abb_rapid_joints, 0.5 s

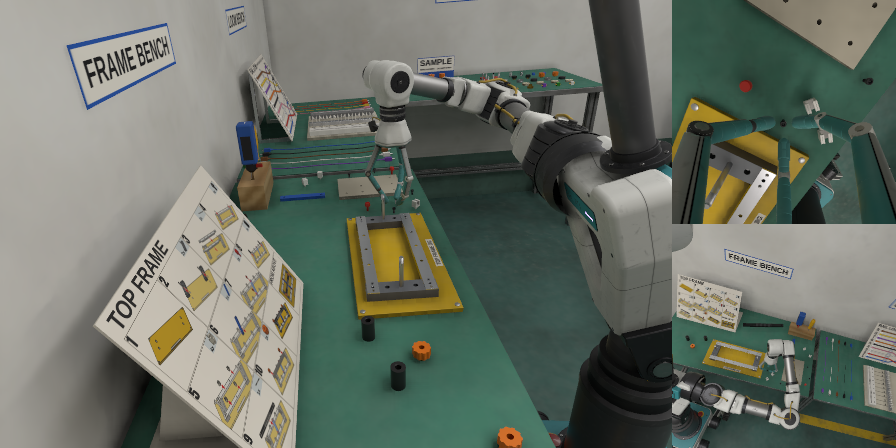R joints 125 91 -86 118 -81 108 22, 423 -402 29, 0 0 -100, -99 -12 0, 23, tips 0 -19 199, 15 9 199, -15 9 199. Torso joints 130. Base. Camera 444 651 510, 11 -88 -46, -99 -9 -7
MoveAbsJ [124.8,90.7,-86.5,117.9,-81.2,107.7,21.8], vmax, fine, tool0;
g_MoveTo 23.4;
Set_thumb [0.0,-18.9,199.0];
Set_index [15.4,8.6,199.0];
Set_middle [-15.4,8.9,199.0];
Set_torso [129.5];
Set_base [0.0,0.0,0.0];

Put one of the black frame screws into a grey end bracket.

MoveAbsJ [124.1,91.1,-86.9,118.2,-81.7,106.6,21.5], vmax, fine, tool0;
g_MoveTo 14.7;
Set_thumb [0.0,-15.3,198.2];
Set_index [10.1,6.0,198.2];
Set_middle [-10.1,6.3,198.1];
Set_base [0.0,-0.1,0.0];
